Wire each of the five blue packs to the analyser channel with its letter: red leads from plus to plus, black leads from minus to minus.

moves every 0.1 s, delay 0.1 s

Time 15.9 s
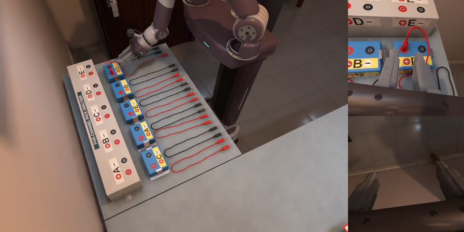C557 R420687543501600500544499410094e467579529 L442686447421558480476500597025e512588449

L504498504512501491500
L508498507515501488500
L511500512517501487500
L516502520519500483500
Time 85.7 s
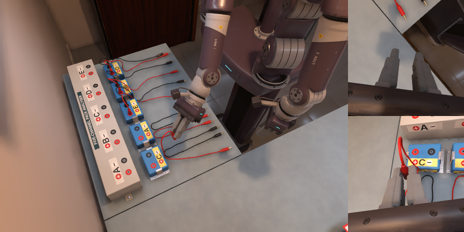C557 R505675341451567444435515574011e540583418 L579667343484598507541500591025e590548370

R495516497502504513500
R498511498501503508500
hold
hold
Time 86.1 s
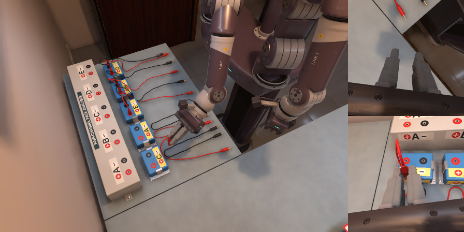C557 R502682340436558450439500579011e543594411 L579667343484598507541500591025e590548370

hold
R500500501
hold
R500501500
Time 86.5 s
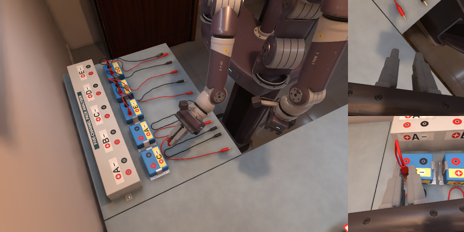C557 R502682339435557450438500579011e543594411 L579667343484598507541500591025e590548370

hold
hold
R497499499
R486498490
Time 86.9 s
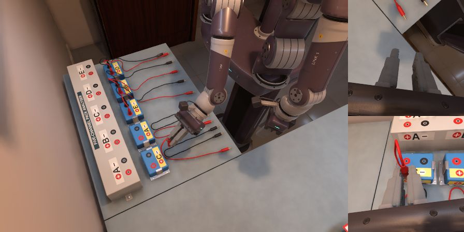C557 R502683339436557450438500579011e543594411 L579667343484598507541500591025e590548370

R475499480
R469504475
R470510476
R480517484
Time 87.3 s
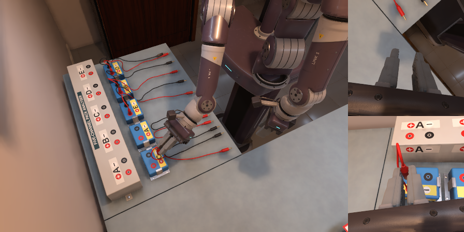C557 R491684330435558450439500579011e538599407 L579667343484598507541500591025e590548370

R491522494
R498520499
R500516501
R501509501
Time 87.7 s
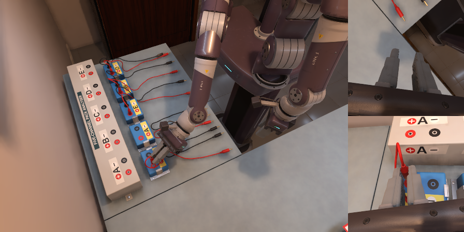C557 R487693327435558450439500579011e534610404 L579667343484598507541500591025e590548370

hold
hold
hold
hold
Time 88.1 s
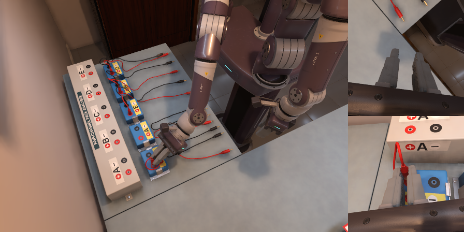C557 R487695326436557450438500579011e534612403 L579667343484598507541500591025e590548370

hold
R501498502
hold
R500498502
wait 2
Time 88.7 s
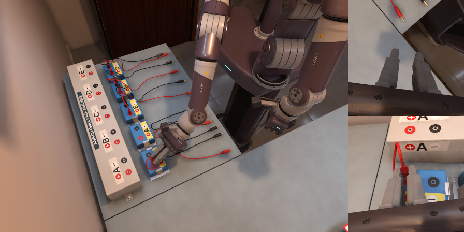C557 R487694327436557450438500579011e534612404 L579667343484598507541500591025e590548370

R500504501
R501509501
R501510501
R500508501
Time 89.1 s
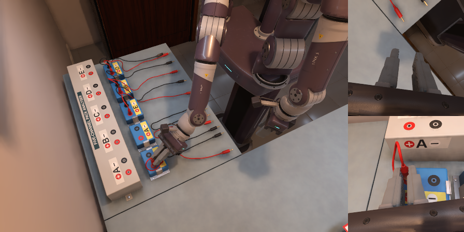C557 R487697327435557450439500579011e534614403 L579667343484598507541500591025e590548370

R500510502
R501512502
R501514502
R500515501
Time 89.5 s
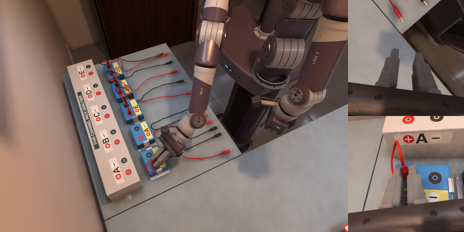C557 R487701327435556449439500579011e534617403 L579667343484598507541500591025e590548370

R500514502
hold
hold
R500506502
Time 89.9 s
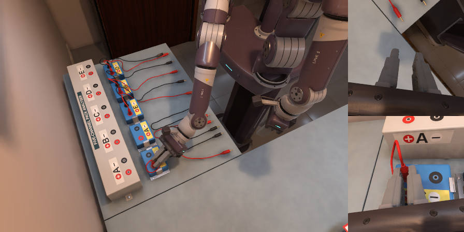C557 R487701326434555449439500579011e535620403 L580667344484598507541501591025e590548369

R500500502
R500498502
R501498502501500499514
hold
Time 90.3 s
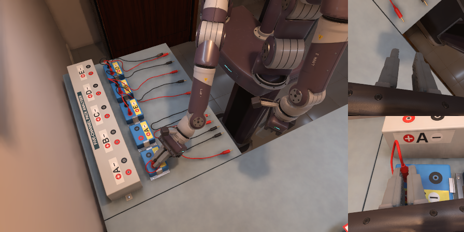C557 R487701326435557450439500579011e534617403 L579668343484598507541500591025e590549370

hold
hold
R500498502
R505493506
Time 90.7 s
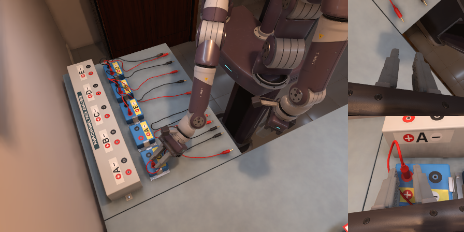C557 R488701327435557450439500579025e534617403 L579667343484598507541500591025e590548370

R512487510
R517481514
R520477516500499499500
R518481514498497493500
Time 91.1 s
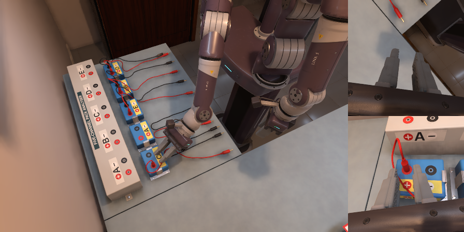C557 R493695331436557449438500579025e537610405 L579667343484598507541500591025e590548370

R516488511496494486500
R519493515497492481500
R526496521499492477500
R537500528503493474500
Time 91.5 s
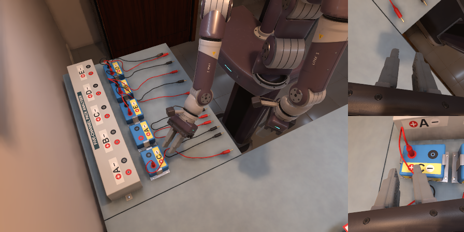C557 R502690337455567441433518572025e537598413 L579667343484598507541500591025e590548370

R545505534507494473500
R548508537510496474500
R549511537513497475500
R549514536516499476500
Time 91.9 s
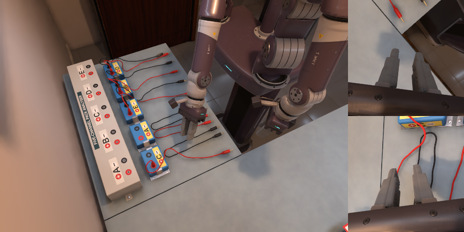C557 R521692352488585448439535571025e537590424 L579667343484598507541500591025e590548370

R547516536520500478500e500486481 Le500500501
R542517533523501482500
R536517528524502485500
R527515521523503489500
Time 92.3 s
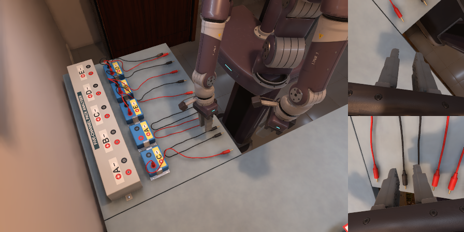C557 R540699366514596476449528581025e538585418 L579667343484598507541500591025e590548370

R518513516521503493500
R511512511520503496500
R506510506518503497500
R503505503510502499500
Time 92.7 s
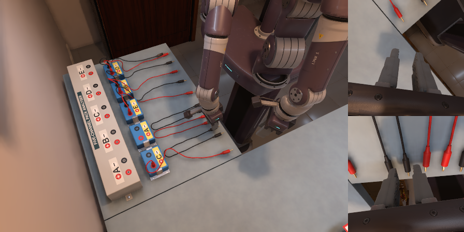C557 R547705372523597506455505589025e539590407 L579667343484598507541500591025e590548370

R501501502503501500500
hold
hold
R502502501502500494497
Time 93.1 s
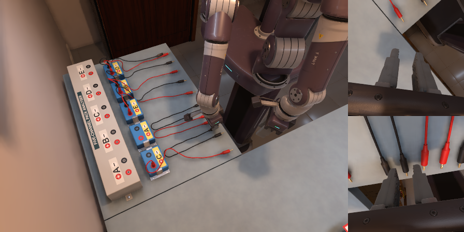C557 R547706372523597511457500590025e539593405 L579667343484598507541500591025e590548370

R504506501505500488500
R503507501506500486500
R502507501506500486500
R502508501506500486500
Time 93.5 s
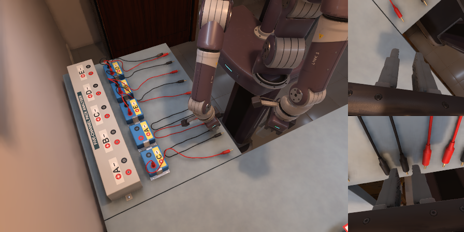C557 R548709372539590519457500590022e535600403 L579667343484598507541500591025e590548370

R501508502506500487500
R500508501503500492500
R500508501
R501505501500500500500
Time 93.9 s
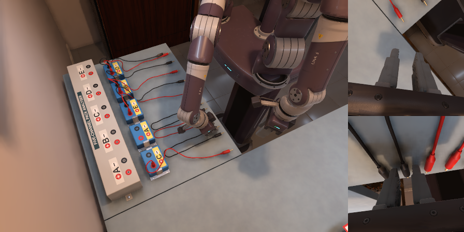C557 R549713372551582525456500590022e530611401 L579667343484598507541500591025e590548370

R501502501500500500478
hold
hold
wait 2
R501496501
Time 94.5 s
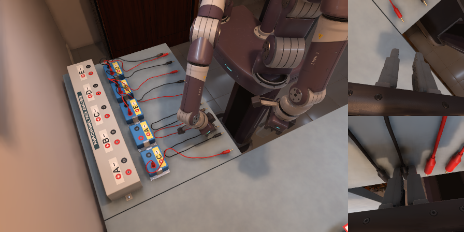C557 R549713372552582525456500590011e529613401 L579667343484598507541500591025e590549370

R501489501499500500500
R500478501494500501500
R498469501489500502500
R496461500485500504500
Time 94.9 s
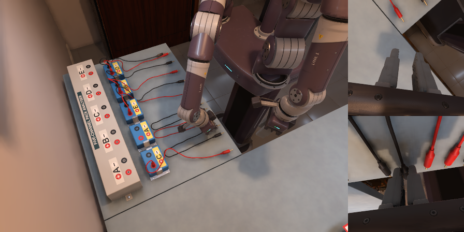C557 R549709372551583522456503590011e530606402 L579667343484598507541500591025e590549370

R493456499481499506500
R488452497478499508500
R483451495477499510500
R475453492476500514500
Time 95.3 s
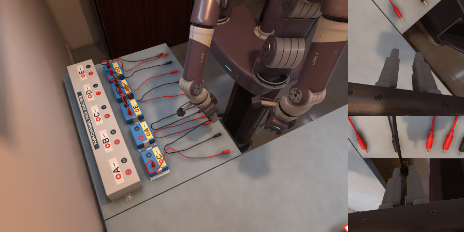C557 R545690371544590497455525586011e531582413 L579667343484598507541500591025e590549370

R468457488475501517500
R462464485475501521500
R456471482477502525500
R452482481481504529500
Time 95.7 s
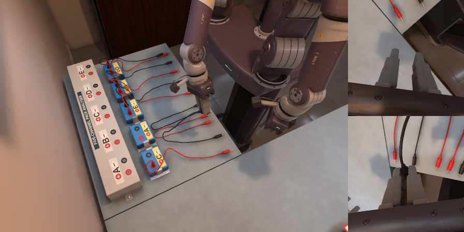C557 R532671365521590462446543572011e534566430 L579667343484598507541500591025e590549370

R450492480484506531500
R453503481488507531500
R459511484493508529500e508537497
R469515487496509526500e506532485 Le500500499
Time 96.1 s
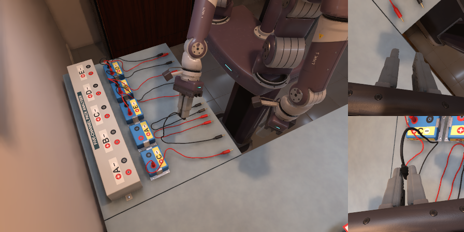C557 R511668357480578441434533567011e537574438 L579667343484598507541500591025e590549370

R477518489498508522500
R483520491501507519500
R487522493502507517500
R492519496502506513500
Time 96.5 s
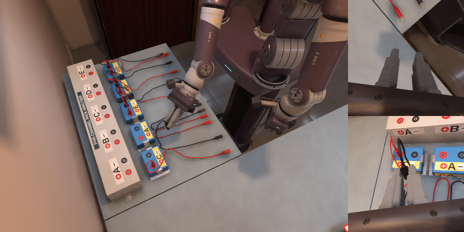C557 R499676352448565444434512574011e539586430 L579667343484598507541500591025e590548370

R496515498502504509500
R499508499501502505500
hold
hold
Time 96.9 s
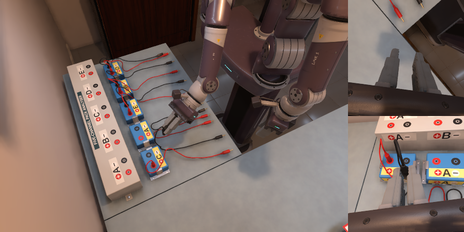C557 R497682350436558450438500579011e541594422 L579667343484598507541500591025e590548370

hold
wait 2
R500500500
hold
hold
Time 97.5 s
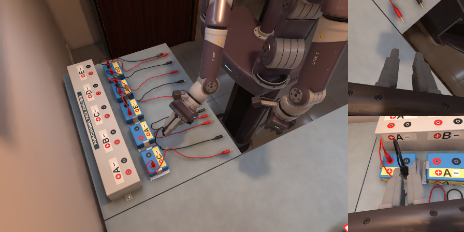C557 R497683350436558450438500579011e541595422 L579667343484598507541500591025e590548370

hold
R490489493
R480480484
R473487479
R471500477
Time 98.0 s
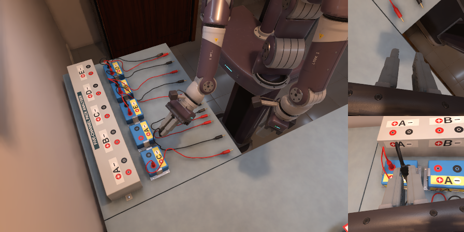C557 R493678346436558450438500579011e539593421 L579667343484598507541500591025e590548370

R477516482
R485529489
R493530495
R498526499
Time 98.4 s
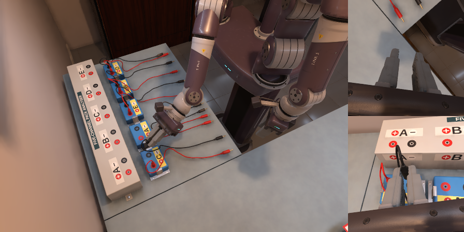C557 R483685338436558450439500579011e533602415 L579667343484598507541500591025e590548370

R500521501
R501515502
R501508502
hold
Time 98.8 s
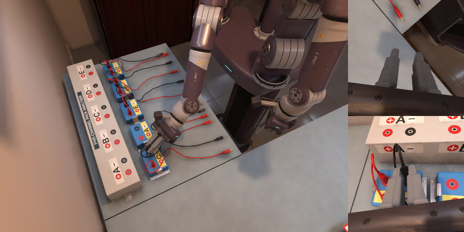C557 R482694337436558450438500579011e532611413 L579667343484598507541500591025e590548370

hold
hold
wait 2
R500499502
hold
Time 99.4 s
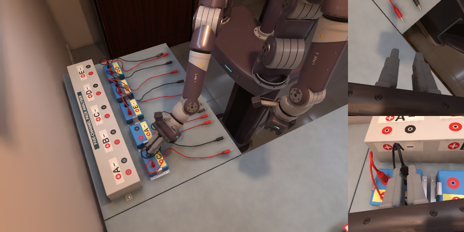C557 R482695337436558449438500579011e532611413 L579667343484598507541500591025e590548370

hold
hold
R501503501
R501508501
R501509501
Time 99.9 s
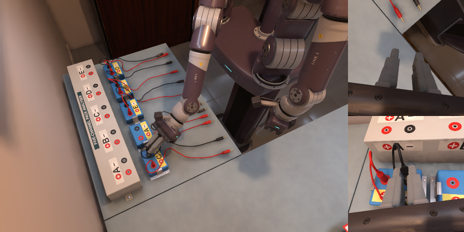C557 R482696337436558450438500579011e532612413 L579667343484598507541500591025e590548370

R501508501
R501511502500500500500
R501512502
R501514502
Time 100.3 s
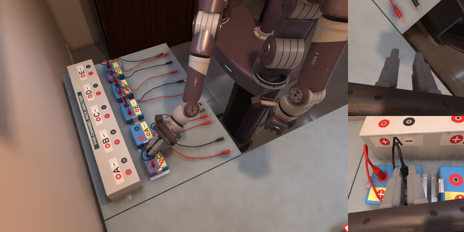C557 R482700337435557449439500579011e532616412 L579667343484598507541500591025e590548370

R501516502
R501515502
hold
hold
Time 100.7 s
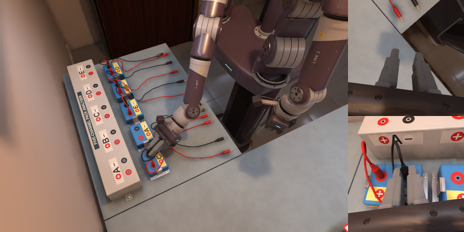C557 R482701337433554449439500579011e532619412 L580667344484598507541501591025e590548369

R501507502
R501501502
R501500502
R501500502501500498514
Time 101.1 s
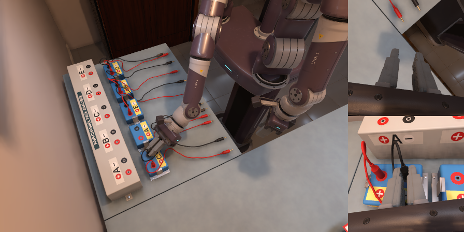C557 R482701337434556449439500579011e532617412 L579668343484598507541500591025e590549370

hold
hold
hold
R500498502
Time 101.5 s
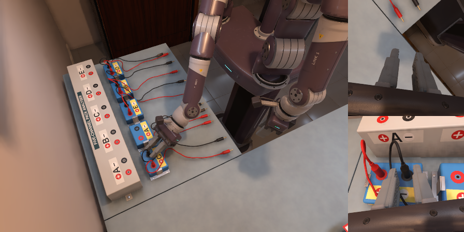C557 R482701337435557450439500579025e532617412 L579667343484598507541500591025e590548370

R505493505
R512486510
R517480514
R520478516500499499500
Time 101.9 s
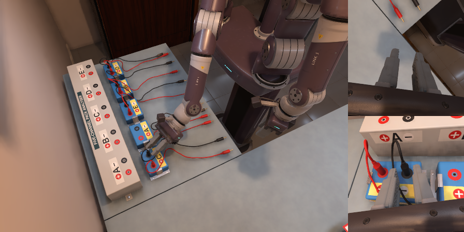C557 R485698339435557450439500579025e533613413 L579667343484598507541500591025e590548370

R518482515499497493500
R516488514498496485500
R520493518499495480500
R527496524500495477500
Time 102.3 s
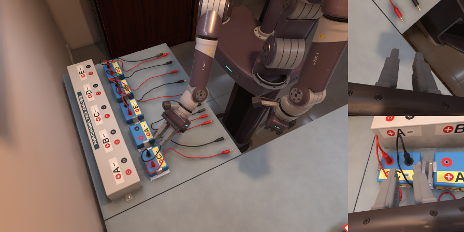C557 R493691345444563446436509576025e536601420 L579667343484598507541500591025e590548370

R535501532503496475500
R541505538506497474500
R543508541509498475500
R543511541512500476500
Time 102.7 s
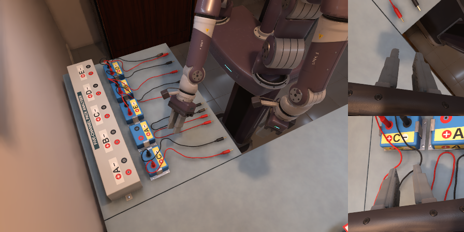C557 R507691359473580447438528573025e536592433 L579667343484598507541500591025e590548370

R543513540515502477500
R542516539518503479500
R538517536520503481500
R532517532521504483500
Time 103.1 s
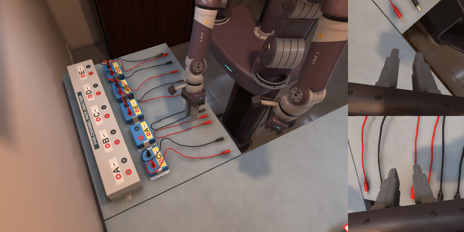C557 R525697376501594466451530581025e535582429 L579667343484598507541500591025e590548370

R524515525520505486500e492503466 Le500500501
R518513518519504490500e495509472 Le500500502
R511512512518504492500
R506510508517504494500
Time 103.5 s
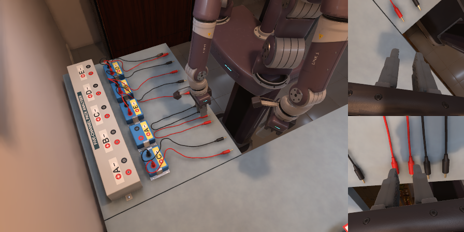C557 R536703386519598494461513591025e532581414 L579667343484598507541500591025e590549370

R502506504511503497500
hold
hold
hold
